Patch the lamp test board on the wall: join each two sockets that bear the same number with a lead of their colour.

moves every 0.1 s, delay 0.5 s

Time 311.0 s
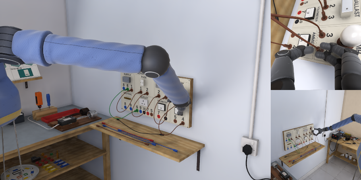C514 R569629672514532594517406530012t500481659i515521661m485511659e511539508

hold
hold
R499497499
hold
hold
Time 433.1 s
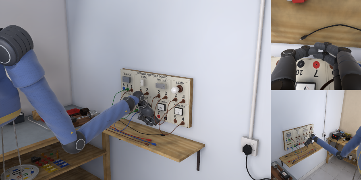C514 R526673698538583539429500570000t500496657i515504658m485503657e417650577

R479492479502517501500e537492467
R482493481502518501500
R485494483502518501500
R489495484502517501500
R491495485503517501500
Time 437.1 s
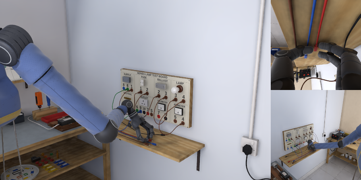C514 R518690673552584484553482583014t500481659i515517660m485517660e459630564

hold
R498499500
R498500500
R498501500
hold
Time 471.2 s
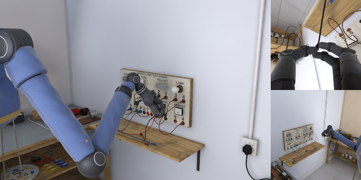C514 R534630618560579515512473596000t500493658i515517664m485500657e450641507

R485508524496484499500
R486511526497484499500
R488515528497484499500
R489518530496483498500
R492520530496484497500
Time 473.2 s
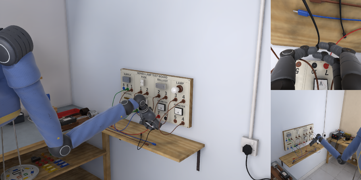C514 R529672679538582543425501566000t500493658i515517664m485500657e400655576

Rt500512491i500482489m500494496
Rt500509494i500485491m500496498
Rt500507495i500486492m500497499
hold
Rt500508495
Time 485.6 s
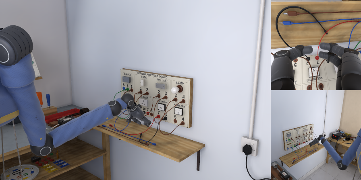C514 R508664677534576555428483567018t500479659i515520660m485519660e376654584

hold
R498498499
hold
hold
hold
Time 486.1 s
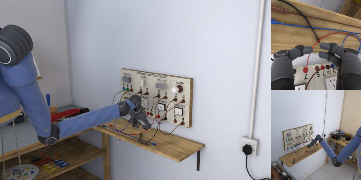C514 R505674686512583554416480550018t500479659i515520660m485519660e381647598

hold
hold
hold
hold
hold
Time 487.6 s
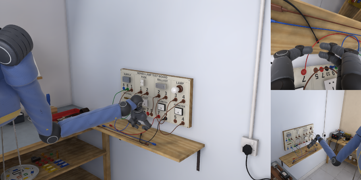C514 R505675687510584554415479548018t500479659i515520660m485519660e381646600

R502505515e510498502
R502501516
R501498516
R502497514
R501498509
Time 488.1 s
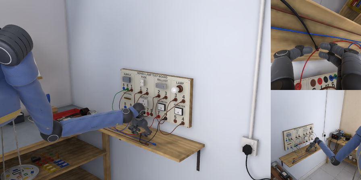C514 R504687692505583555411478541018t500479659i515520660m485519660e382645602

R499497502
R497498493
R496499487
R497501489
R498502495
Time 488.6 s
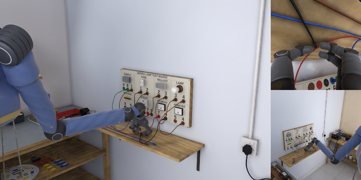C514 R506689701505583555412478541018t500479659i515520660m485519660e387644603

R499501498
hold
hold
hold
R499499499
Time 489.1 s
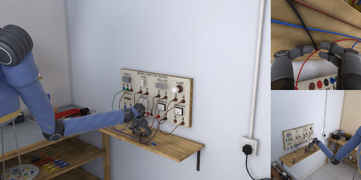C514 R505689697505583556412478541018t500479659i515520660m485519660e385644602

R499500500
R499500500
hold
hold
Rt500504500i500496500m500495500
hold
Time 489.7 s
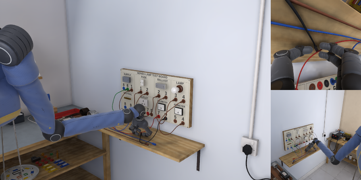C514 R505690697505583555412478541018t500479659i515520660m485519660e385644602

Rt500504500m500495500
Rt500504500i500496501m500495500
Ri500496501m500495500
Rt500503500i500496501m500495500
Rt500504500i500495500m500495500
Rt500504500i500495500
Rt500504500i500495500
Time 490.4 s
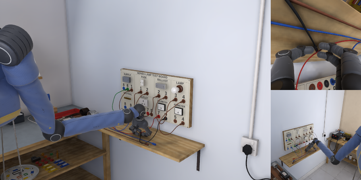C514 R505690697505583555412478541010t500484659i515517659m485514660e385644602

Rt500501498i500498499m500499499
Rt500506495i500493497m500495497
Rt500510492i500490494m500492495
Rt500511492i500488494m500492495
Rt500512493i500487494m500494497
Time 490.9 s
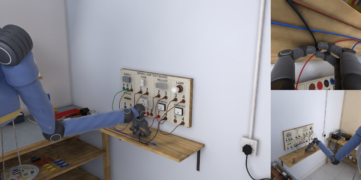C514 R505690697505583555412478541000t500488659i515515660m485507660e385644602

Rt500511493
hold
R499498498t500512493i500486494
R498493496
R497486490
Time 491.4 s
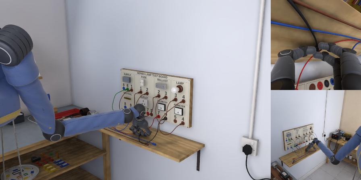C514 R505690697505583555412478541000t500489658i515516660m485501656e386644602

R495477481t500507496i500486493m500497499
R495478481t500505497i500490495m500500501
R496488490m500499500
R499496498500500500500t500507496i500489494m500498499
Rt500505497i500491495m500499500
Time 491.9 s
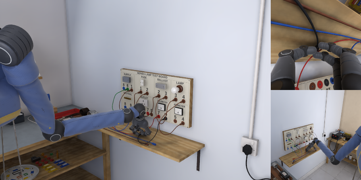C514 R505689696505583555412478541000t500491658i515516662m485501657e385644602

hold
hold
R497498498493500503500t500506496i500490495m500498499
R496498496486500506500t500507495i500489494m500497498
R497500492484500507500t500508495i500488494m500496498
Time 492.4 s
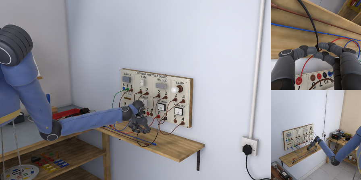C514 R504682690505583556412478541000t500490658i515516662m485502658e381644603

R496500490484500508500t500510494i500487493m500495498
R494500488483500508500t500512493i500485492m500494497
R493499488484500507500t500513491i500483490m500493495
R495498492490500505500t500515490i500481489m500491495
Rt500516489i500480488m500490494
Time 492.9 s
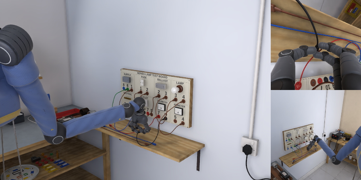C514 R503682689502589546412479544000t500490658i515516662m485502658e389646598

R499498499t500515490i500481489m500492495
Rt500512493i500483491m500494497
Rt500508495i500486492m500497499
Rt500507496i500487493m500498499
hold
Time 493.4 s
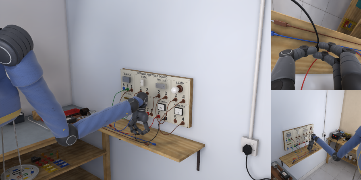C514 R501683683491597520415482549000t500492658i515516663m485501657e405647592

R498496500501501499500
R496491501505505497500
R494487503509508495500
R492487506511509494500
R491490511511509494500
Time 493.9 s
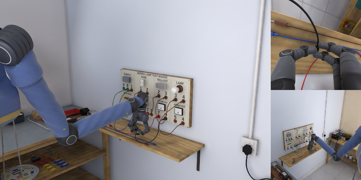C514 R501683683490597520415481549000t500492658i515516663m485501658e405646592

R492495519511509494500t500509495i500486492m500496498
R493497528511509494500t500510494i500485491m500495497
R493496532510510494500t500509495i500486492m500496498
R494495532510509494500t500510493i500485491m500494497e487502499
R496494531511509494500t500512492i500483490m500493496e487500503
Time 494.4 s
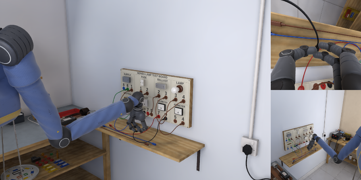C514 R499679686500594534420480556000t500492658i515516663m485502658e396649591

R499492532510508494500t500514491i500482489m500492495e493498505
R504491530506505496500t500515489i500480488m500491494e506495509
R509491526t500516488i500479487m500490494e515491515
R511493521
R510494515t500514491i500480488m500492495
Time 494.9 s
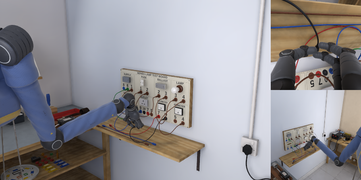C514 R496677702517585550428476565000t500492658i515516663m485501658e386651589

R505496506t500512492i500482489m500493496
Rt500509495i500485491m500496498
R498497499t500506496i500487492m500498499
hold
hold
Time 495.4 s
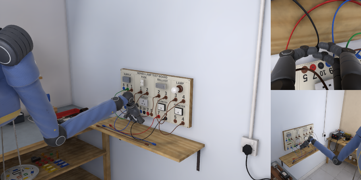C514 R501674717523581554432474568000t500493657i515516664m485500657e389648594

hold
R502488507497499498500
R505478514493498496500
R507474517491498495500t500508496i500486492m500496499
R507477515492498496500
R507485512495498498500t500507496i500487492
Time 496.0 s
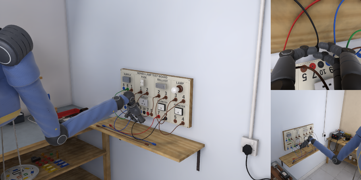C514 R501673718524580555432474568000t500492657i515516664m485501657e391647596

R506492509t500507496
R504497506
R503497504
R503497503t500508496m500496498
R503497503t500510494i500485491m500495497
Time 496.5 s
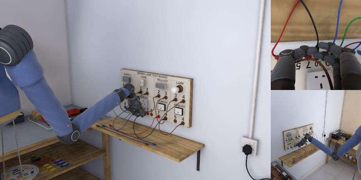C514 R505664724528585546429487569000t500492657i515516664m485501658e409644595

Rt500511493i500483490m500494497
Rt500513492i500483490m500492496
Rt500509494i500495497m500493497
Rt500506497i500498500m500495499
Ri500498499
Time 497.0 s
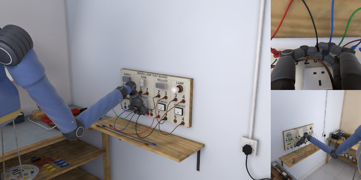C514 R507663728528585544428488568000t500492657i515516664m485501658e412641598

hold
Ri500497498
hold
Rt500503497i500499499m500498499
R498498499t500495499i500506500m500507500
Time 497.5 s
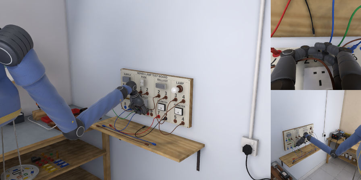C514 R508663729528585545428488568000t500494657i515505658m485502658e412641598

Rt500489501i500510501m500513501
Rt500489502i500510502m500513502
Rt500493501
hold
Ri500501500m500502500
hold
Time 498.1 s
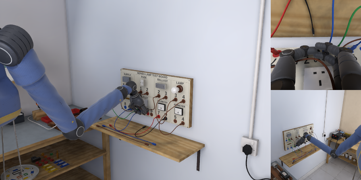C514 R508663729528585545428488568000t500491657i515508658m485505658e412641598

R498496499
R498494498
R496491495
R494486493
R493480491
R491477488
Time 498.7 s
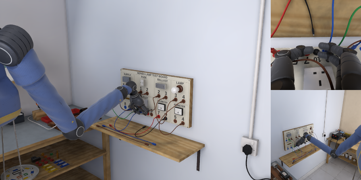C514 R508663729528585545428488568012t500482658i515516660m485516660e412641598

R481480478
R469486467
R463489462
R464490464
R477494477
